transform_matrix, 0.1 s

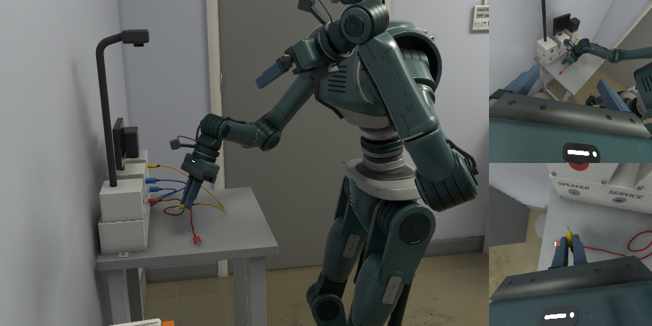R 507 2 98, 41 17 -89, 38 -92 0, 10. L 316 280 447, 45 -74 -50, -84 -54 3, 110. Base. Camera 554 1237 576, -15 -94 -29, -99 17 -2
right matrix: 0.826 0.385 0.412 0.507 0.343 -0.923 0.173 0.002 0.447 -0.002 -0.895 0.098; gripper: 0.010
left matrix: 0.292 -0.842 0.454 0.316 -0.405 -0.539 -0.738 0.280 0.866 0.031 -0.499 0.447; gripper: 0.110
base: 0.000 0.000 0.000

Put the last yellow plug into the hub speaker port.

right matrix: 0.865 0.239 0.442 0.520 0.212 -0.971 0.109 0.008 0.455 0.000 -0.890 0.084; gripper: 0.000
left matrix: 0.292 -0.842 0.454 0.315 -0.405 -0.539 -0.739 0.280 0.867 0.031 -0.498 0.447
